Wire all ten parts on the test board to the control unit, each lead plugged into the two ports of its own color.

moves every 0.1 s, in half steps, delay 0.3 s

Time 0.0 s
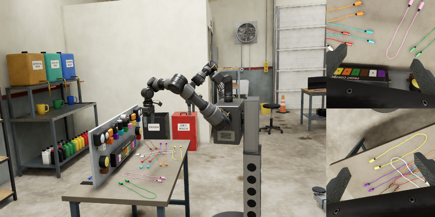C510 R551615823500600500466500406110e598527867 L469613729500600500466500406110e520541691

hold
R485498511497512505500 L501504510499512504500
R461494529494530514500 L503510529497530509500
R439492546489550524500 L503516543492550515500
R428490556483568533500 L502520554488568521500
R426488557476578537500e526528561 L502518554484578524500e512484526
R428486550470582537500e520540571 L501516550481584525500e508488525
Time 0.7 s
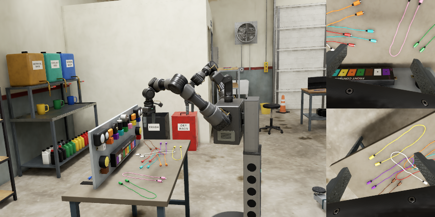C510 R546614826494600498454495411110e598528869 L470614732496600499454497411110e520541691

R432486544463580537500e515552579 L501514544476584524500e500494527
R435486541456578535500e516556577 L501514542471582522500
R436488543452576534500 L498514540467580521500
R440488544447572531500 L500512540464578520500
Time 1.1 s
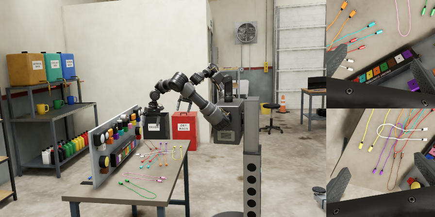C510 R532612837467594491420468449110e602534881 L470618743478597494417478449110e521539696

R442484541441568531500 L502512539460578519500e499502544
R441482540436564529500 L502512539455576518500
R439484540431560528500 L500514540453574517500
R438484543427556527500e517570553 L499512542448572516500
